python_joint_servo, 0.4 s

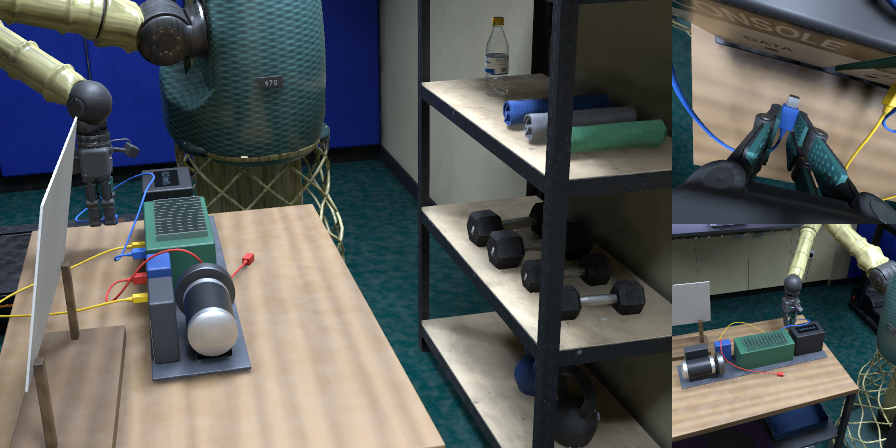R joints 166 71 -5 136 -91 -64 -33, 459 -423 876, 0 0 -100, 99 -15 0, 18. Torso joints 623. Base. Camera 2350 -499 1530, -90 27 -35, 30 95 -3
arm.servo_j([2.905, 1.242, -0.092, 2.380, -1.590, -1.112, -0.580])
arm.gripper.move(0.018)
torso.move(0.623)
base.move(0.000, 0.000, 0.000)

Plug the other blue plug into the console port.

arm.servo_j([2.897, 1.137, -0.154, 2.432, -1.594, -0.985, -0.578])
arm.gripper.move(0.008)
base.move(0.000, 0.000, -0.001)
